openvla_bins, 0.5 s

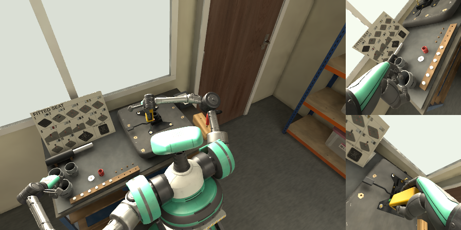R -150 -7 1272, 8 65 75, -35 -69 63, 36, tips 14 21 124, 20 71 126, 4 71 125, -12 71 122, -28 86 110. L -554 370 1041, -3 71 71, 3 71 -71, 10, tips 17 -29 106, 18 -65 107, 6 -43 74, -10 -40 66, -21 -39 59. Base. Camera 1914, 2 -71 -71

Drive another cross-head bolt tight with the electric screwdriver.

129 134 134 128 128 128 54 128 128 128 128 128 128 128 128 128 128 128 128 128 128 128 128 128 128 128 128 128 27 128 128 128 128 128 128 128 128 128 128 128 128 128 128 128 128 128 128
